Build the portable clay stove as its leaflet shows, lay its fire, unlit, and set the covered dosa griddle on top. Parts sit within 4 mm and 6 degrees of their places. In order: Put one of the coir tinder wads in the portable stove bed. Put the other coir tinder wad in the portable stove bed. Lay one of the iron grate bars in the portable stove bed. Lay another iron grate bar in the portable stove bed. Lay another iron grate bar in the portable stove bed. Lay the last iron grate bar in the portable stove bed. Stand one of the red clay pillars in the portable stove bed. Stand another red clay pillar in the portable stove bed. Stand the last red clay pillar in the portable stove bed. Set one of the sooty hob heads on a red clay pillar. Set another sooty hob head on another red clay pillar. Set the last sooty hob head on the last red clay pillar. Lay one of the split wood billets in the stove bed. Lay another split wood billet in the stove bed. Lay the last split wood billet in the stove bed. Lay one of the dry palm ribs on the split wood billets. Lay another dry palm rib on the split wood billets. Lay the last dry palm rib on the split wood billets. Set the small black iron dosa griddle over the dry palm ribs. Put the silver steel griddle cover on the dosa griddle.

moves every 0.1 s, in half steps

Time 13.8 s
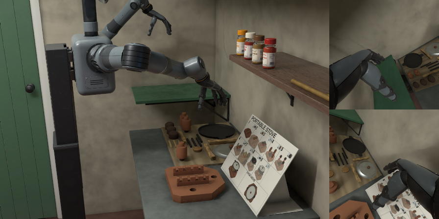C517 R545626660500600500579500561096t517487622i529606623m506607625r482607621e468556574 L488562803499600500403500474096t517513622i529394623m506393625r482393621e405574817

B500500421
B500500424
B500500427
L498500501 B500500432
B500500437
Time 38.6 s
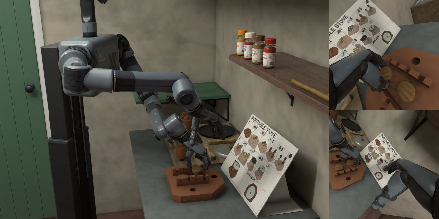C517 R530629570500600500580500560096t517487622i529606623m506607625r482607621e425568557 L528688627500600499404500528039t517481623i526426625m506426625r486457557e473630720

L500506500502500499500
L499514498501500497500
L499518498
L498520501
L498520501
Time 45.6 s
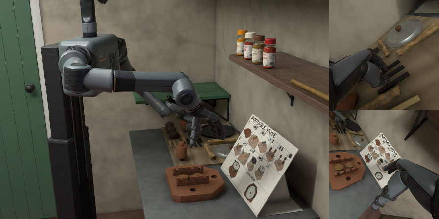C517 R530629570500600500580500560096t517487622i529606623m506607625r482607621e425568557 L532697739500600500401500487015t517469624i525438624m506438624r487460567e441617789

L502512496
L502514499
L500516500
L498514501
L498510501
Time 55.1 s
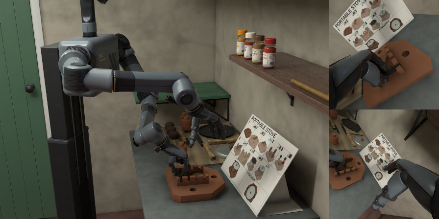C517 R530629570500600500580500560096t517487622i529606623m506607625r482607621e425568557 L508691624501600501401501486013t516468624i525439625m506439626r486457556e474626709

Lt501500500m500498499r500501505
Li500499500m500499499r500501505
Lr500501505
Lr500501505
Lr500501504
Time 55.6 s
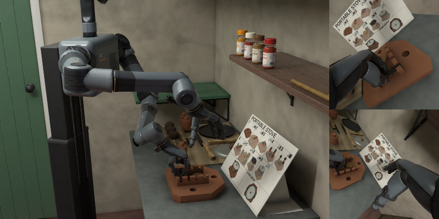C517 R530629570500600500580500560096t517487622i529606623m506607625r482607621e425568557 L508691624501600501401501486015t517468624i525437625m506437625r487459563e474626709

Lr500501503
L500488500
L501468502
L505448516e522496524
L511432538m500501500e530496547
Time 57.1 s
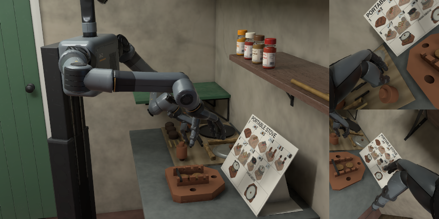C517 R530629570500600500580500560096t517487622i529606623m506607625r482607621e425568557 L523673679501600500401501486014t517468624i525437625m506438625r487460566e478619764

L531502606e478454588
L531502606e475450583
L531506606e473446577
L531510606e472442568
L530518605e472444559
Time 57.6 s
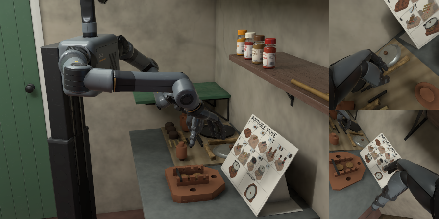C517 R530629570500600500580500560096t517487622i529606623m506607625r482607621e425568557 L531674705500600500401500486014t517468624i525437625m506438625r487460566e471605786

L531524604500500500500e472448549
L530538597e475460538
L526552588
L520562568500500500500
L512568545
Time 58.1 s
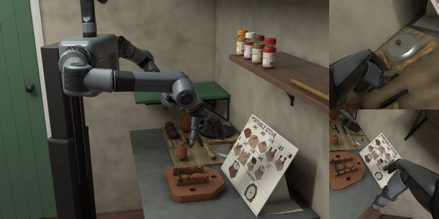C517 R530629570500600500580500560096t517487622i529606623m506607625r482607621e425568557 L538685731500600500401500487014t517468624i525437625m506438625r487460566e465597794

L505560523
L503542508
L500524500
hold
hold
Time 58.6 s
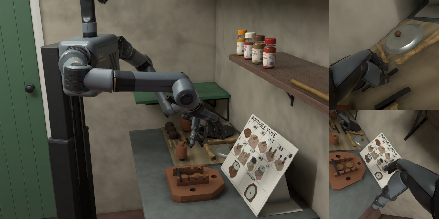C517 R530629570500600500580500560096t517487622i529606623m506607625r482607621e425568557 L540697735500600500401500487014t517468624i525437625m506438625r487460566e464603792

hold
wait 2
L501502502
hold
L506504501500498500500
L507508503
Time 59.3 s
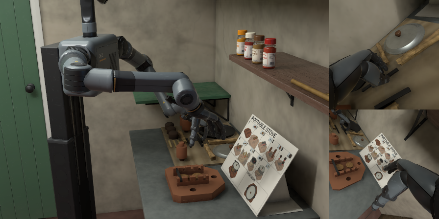C517 R530629570500600500580500560096t517487622i529606623m506607625r482607621e425568557 L540697735500600500401500486014t517468624i525437625m506438625r487460566e464603791

L505512504
L503514501
L500514500
L499514498
L497514499
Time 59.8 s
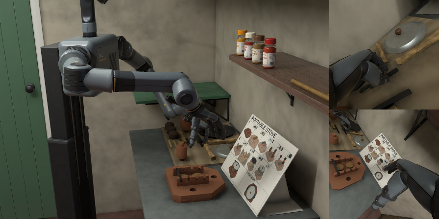C517 R530629570500600500580500560096t517487622i529606623m506607625r482607621e425568557 L541700736500600500401500486014t517468624i525437625m506439624r487460566e464606790

L497516499m500498501
L496516500m500497502
hold
Lm500495504
hold
Lm500494505
hold
Lm500493505
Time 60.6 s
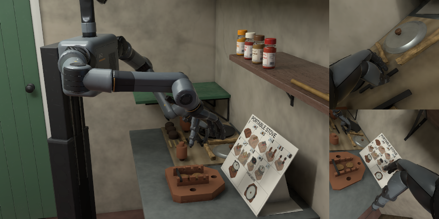C517 R530629570500600500580500560096t517487622i529606623m506607625r482607621e425568557 L541700736501600501401501486013t517468624i525437625m506440623r487460566e464606790

L494504499e504492502
L494492499m500492505
L498486501m500493503
L501482502
Lm500502498
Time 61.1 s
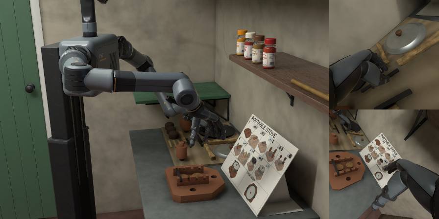C517 R531629570500600500580500560096t517487622i529606623m506607625r482607621e425568557 L541698736500600500401500486017t517468624i525437625m506433628r487460566e465603791

L497494499m500505497
hold
hold
hold
hold
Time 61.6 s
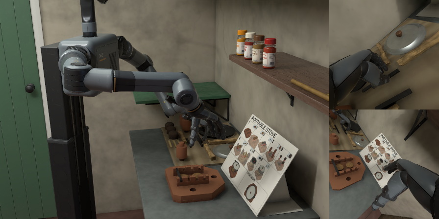C517 R530629570500600500580500560096t517487622i529606623m506607625r482607621e425568557 L541697736500600500401500486015t517468624i525437625m506437625r487460566e465603791

L503504491
L505506482
L503510486
L500514496
L500516500
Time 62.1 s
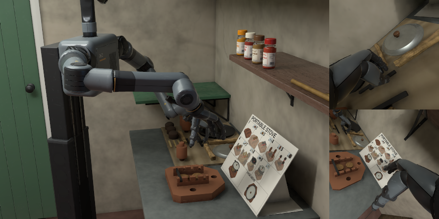C517 R531629570500600500580500560096t517487622i529606623m506607625r482607621e425568557 L541699733500600500401500486015t517468624i525437625m506437625r487460566e465605789

L498516501
L500512500
L500510500
L499506503
L499502506
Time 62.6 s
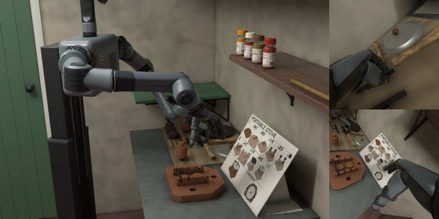C517 R530629570500600500580500560096t517487622i529606623m506607625r482607621e425568557 L541702734500600500401500486015t517468624i525437625m506437625r487460566e465607788

L498502508
L498502511t499501500i500501499
L498502511
L499502510
hold
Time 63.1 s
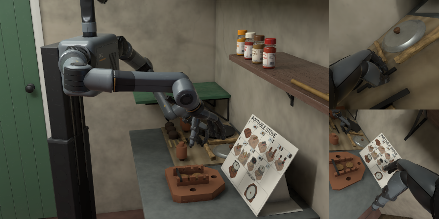C517 R530629570500600500580500560096t517487622i529606623m506607625r482607621e425568557 L541702736500600500401500486014t517468624i525438624m506437625r487460566e464606789

L501504502
L500504500
Lt499501500
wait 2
Lt500496500i500503501m500505500
hold
Lt500496500i500505500m500506500
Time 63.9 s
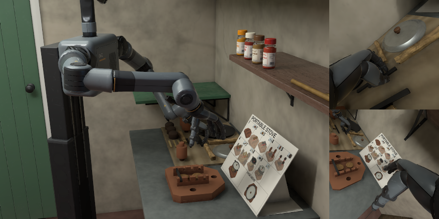C517 R530629570500600500580500560096t517487622i529606623m506607625r482607621e425568557 L541702736500600500401500486010t517467624i525440625m506441625r487460566e464606789

Lt500495500i499507500m500506500
Lt500500499m500501500
Lt500496499i500502499m500502499
Lt501489496i500503497m500504497r500500498
Lt502483495i500506497m500507497r500500497
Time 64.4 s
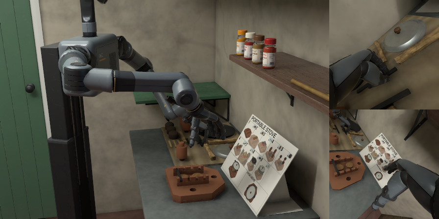C517 R530629570500600500580500560096t517487622i529606623m506607625r482607621e425568557 L541702736500600500401500486007t517467624i524444625m506443625r487460566e464606789

Lt502482494i499507497m500507496r500500497
Lt502484495r500500497
Lr500500497
Lm500507497r500500497
Lr500500497
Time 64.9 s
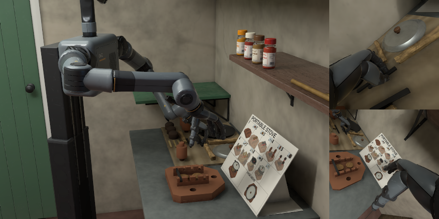C517 R530629570500600500580500560096t517487622i529606623m506607625r482607621e425568557 L541702736500600500401500486005t517465623i524443625m506444624r487460561e464606789

L500492500
L502472499r500499498
L500446486e509472513
L493426467501500497500e511466514
L485422443i499508497r500499499e513480506
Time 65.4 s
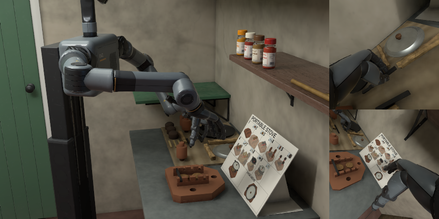C517 R531629570500600500580500560096t517487622i529606623m506607625r482607621e425568557 L540692733501600500401501486005t517465623i524443625m506444625r487459558e465601792

L482432424501500497500e515502490
L480446410501500494500e520522475
L479458402501500494500
L476470397501500494500
L476476394500500493500
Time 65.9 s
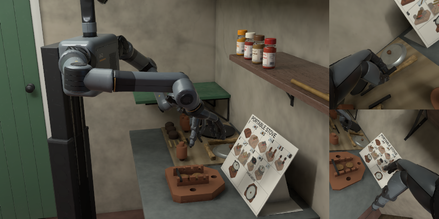C517 R531629570500600500580500560096t517487622i529606623m506607625r482607621e425568557 L535678708506600501401506486005t517465623i524443625m506444625r487458557e470608784

L475482395502500492500e526550430
L474484393502500492500e529546424
L476488394502502492500e523544418
L476490394502502492500e520542413
L474490393500500493500e517536408
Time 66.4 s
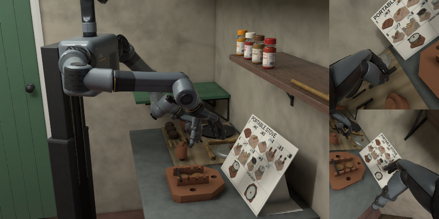C517 R531629570500600500580500560096t517487622i529606623m506607625r482607621e425568557 L529674679514599502402514486005t517465623i524443625m506444625r487458557e477621763

L474490393500500493500e515530405
L475490395501502490500e511522403
L475490395501502490500e507516400
L474490393500500493500e505508397
L474492393500500493500e498502394
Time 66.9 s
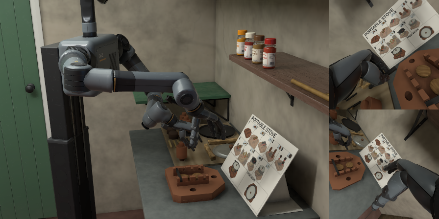C517 R530629570500600500580500560096t517487622i529606623m506607625r482607621e425568557 L523671653521598503403521487005t517465623i524443625m506444625r487458557e480627735

L476500397500502493500e491498398
L475510399500502496500e485494400
L478520412500500496500e480490410
L483532430500500496500e480488425
L488542453e490484444
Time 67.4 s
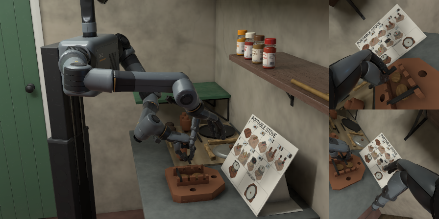C517 R530629570500600500580500560096t517487622i529606623m506607625r482607621e425568557 L517675624527596504405527487005t517465623i524443625m506444625r487458557e476625709

L493544474e500484467
L499538491e504488481
L502528499e503492491
L500516500e504496495
hold
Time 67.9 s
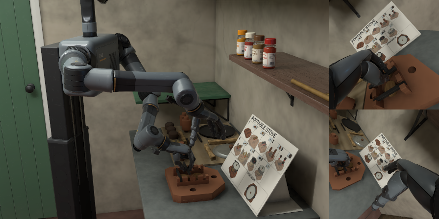C517 R531629570500600500580500560096t517487622i529606623m506607625r482607621e425568557 L517684621527596504405528487005t517465623i524443625m506444625r487458557e476622703

L498500501
hold
hold
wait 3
L500502500502502499500
L500506500504504500500
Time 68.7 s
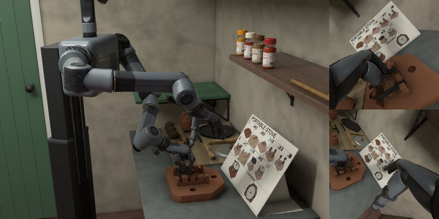C517 R530629570500600500580500560096t517487622i529606623m506607625r482607621e425568557 L516685621527596504405528488005t517465623i524443625m506444625r487458557e476622704

L503508501506504498500e506490494
L502508499504504500500e509488492
L500508500e508492495
L497506499e505494497
L496502500e507492496
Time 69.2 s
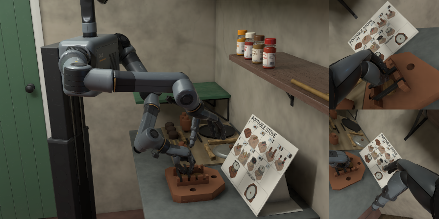C517 R530629570500600500580500560096t517487622i529606623m506607625r482607621e425568557 L517687621528596506405528491005t517465623i524443625m506444625r487458557e478620702

L493500500e507492496
L493500500e507492496
L497502499498500508500e513490499
L502504499496500517500e522484505
L503506501498500523500
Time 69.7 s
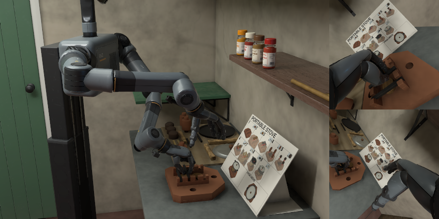C517 R531629570500600500580500560096t517487622i529606623m506607625r482607621e425568557 L516688621522597505403523490005t517464623i524443625m506443625r487458557e481616702

L506506501497500525500
L506508501496500524500
L506510501497500521500
L504508502498500516500
L503506501499500510500
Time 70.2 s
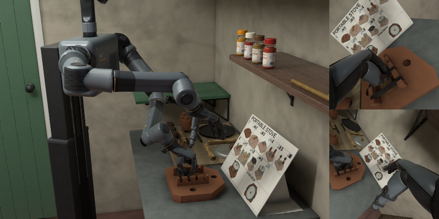C517 R530629570500600500580500560096t517487622i529606623m506607625r482607621e425568557 L517690621504600503401504490005t517464623i524443625m506443625r487458557e483616704

L503506501499500506500
hold
hold
L500500500
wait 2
Lt501488496i499508497m500507497r500499499
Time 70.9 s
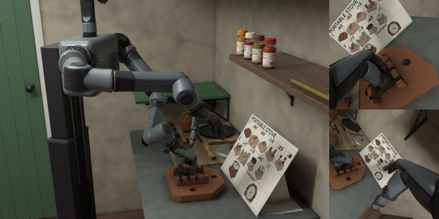C517 R530629570500600500580500560096t517487622i529606623m506607625r482607621e425568557 L517691621500600502400500490005t517464623i524443625m506443625r487458557e483616704

Lt500495499i500503499m500503499
Lt500501500i500499500m500499500r500501500
Lt500501500r500501501
Lt500501500i500498500m500498500
Lt500501500i500498500m500498500
Lt500502500i500497500m500497500
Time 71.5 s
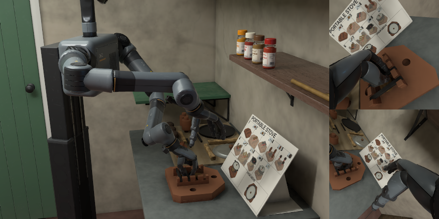C517 R530629570500600500580500560096t517487622i529606623m506607625r482607621e425568557 L517691621500600502400500490010t517467624i525440625m506441625r487458557e483616704

hold
Li500498500m500497500r500501502
Lr500501505
Lr500501505
Lr500501506
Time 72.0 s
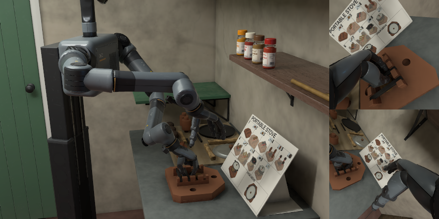C517 R530629570500600500580500560096t517487622i529606623m506607625r482607621e425568557 L517691621500600502400500490015t517468624i525437625m506437625r487459562e483616704

hold
Lr500500503
L500498500
L501484502e512492504
L499464503e519488511
